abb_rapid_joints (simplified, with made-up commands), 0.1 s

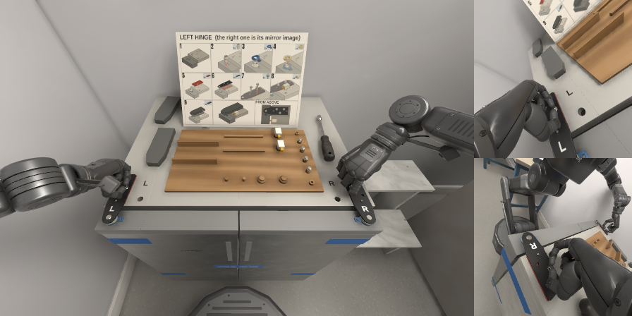R joints 99 62 -105 87 131 -86 -105, 414 -313 7, -3 3 -100, -56 83 4, 0, tips 16 34 107, 24 53 108, 7 44 66, -10 41 59, -21 40 54. L joints 98 84 -105 133 46 -56 61, 413 313 6, 4 0 -100, -100 4 -4, 0, tips 18 -36 106, 19 -56 107, 6 -44 68, -10 -41 60, -21 -40 54. Torso joints 222. Base. Head 0 43. Camera 129 0 465, 65 0 -76, 0 -100 0
T_ROB_R: MoveAbsJ [99.4,62.0,-105.1,87.1,130.9,-86.4,-104.6], v10, fine, tool0;
T_ROB_R: g_MoveTo 0.0;
T_ROB_R: Set_thumb [15.7,34.4,106.6];
T_ROB_R: Set_index [24.5,53.1,107.5];
T_ROB_R: Set_middle [6.5,43.9,66.3];
T_ROB_R: Set_ring [-9.9,40.6,59.0];
T_ROB_R: Set_little [-21.3,39.5,53.6];
T_ROB_L: MoveAbsJ [97.9,83.9,-105.3,133.1,46.5,-56.3,60.9], v10, fine, tool0;
T_ROB_L: g_MoveTo 0.0;
T_ROB_L: Set_thumb [18.1,-35.6,105.7];
T_ROB_L: Set_index [19.0,-56.3,107.3];
T_ROB_L: Set_middle [6.4,-44.0,67.6];
T_ROB_L: Set_ring [-9.7,-41.4,59.9];
T_ROB_L: Set_little [-21.5,-40.3,54.2];
Set_torso [222.3];
Set_base [0.0,0.0,0.0];
Set_head [0.1,43.1];

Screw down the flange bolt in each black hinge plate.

T_ROB_R: MoveAbsJ [98.6,69.5,-104.0,93.5,130.8,-74.1,-89.3], v300, fine, tool0;
T_ROB_R: Set_thumb [18.8,43.1,102.3];
T_ROB_R: Set_index [20.9,45.1,102.4];
T_ROB_R: Set_middle [6.5,43.9,65.2];
T_ROB_R: Set_ring [-10.0,40.9,57.8];
T_ROB_R: Set_little [-21.1,39.9,52.9];
T_ROB_L: MoveAbsJ [97.9,87.0,-104.7,127.2,65.6,-42.8,26.5], v300, fine, tool0;
T_ROB_L: Set_thumb [18.3,-40.8,103.6];
T_ROB_L: Set_index [19.9,-49.8,104.7];
T_ROB_L: Set_middle [6.4,-44.7,65.9];
T_ROB_L: Set_ring [-9.7,-42.2,58.3];
T_ROB_L: Set_little [-21.6,-40.4,53.1];
Set_base [-0.2,0.0,0.0];
